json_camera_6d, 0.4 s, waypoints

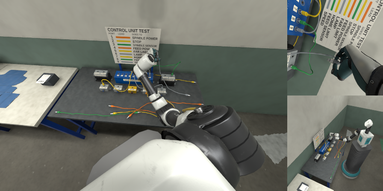R 108 -278 706, 79 -19 58, -54 -67 51, 3, tips 16 34 106, 18 58 108, 7 45 62, -10 43 56, -22 42 51. Base. Head -33 55. Camera 730, 0 -57 -82
{"arm": {"position": [0.108, -0.278, 0.706], "rotation": [-0.289, 0.721, 0.630, -0.539, -0.667, 0.515], "gripper": 0.003, "thumb": [0.016, 0.034, 0.106], "index": [0.018, 0.058, 0.108], "middle": [0.007, 0.045, 0.062], "ring": [-0.010, 0.043, 0.056], "little": [-0.022, 0.042, 0.051]}, "base": [0.000, 0.000, 0.000], "head": [-0.576, 0.959]}

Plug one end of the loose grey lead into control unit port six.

{"arm": {"position": [0.107, -0.279, 0.706], "rotation": [-0.289, 0.720, 0.631, -0.539, -0.667, 0.515], "gripper": 0.000, "thumb": [0.018, 0.046, 0.100], "index": [0.021, 0.047, 0.102], "middle": [0.007, 0.045, 0.062], "ring": [-0.010, 0.043, 0.056], "little": [-0.022, 0.042, 0.051]}, "base": [0.068, 0.022, 0.092], "head": [-0.576, 0.959]}
